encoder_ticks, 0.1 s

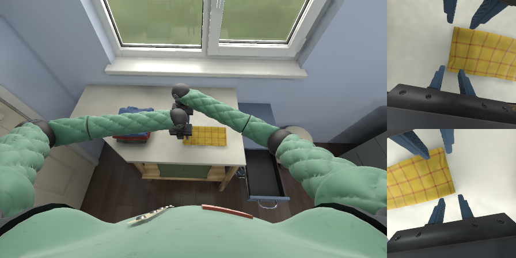R joints 40 16 -64 88 -134 99 64, 688 52 842, -11 -5 -99, 7 100 -6, 32. L joints 48 37 -87 112 45 -77 74, 582 56 841, 11 -6 -99, -7 -100 6, 33. Torso joints 892. Base. Head 0 57. Camera 134 2 1637, 53 0 -85, 0 -100 0
2508,2227,1314,3049,527,3177,2779,32,2597,2472,1060,3327,2557,1168,2889,33,892,0,0,2048,2047,2700

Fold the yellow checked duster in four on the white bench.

2498,2228,1306,3039,519,3158,2776,32,2586,2463,1055,3305,2544,1178,2884,33,892,0,0,2048,2048,2700
